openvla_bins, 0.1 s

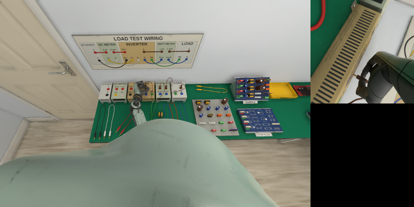R -72 -148 991, 67 -48 57, -73 -59 35, 0, tips 23 43 128, 25 66 130, 8 54 75, -14 52 67. Base. Head 15 61. Camera 889, 0 -48 -88

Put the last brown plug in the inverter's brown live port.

128 128 128 128 128 128 1 128 128 128 128 128 128 128 128 128 128 128 128 128 128 128 128 128
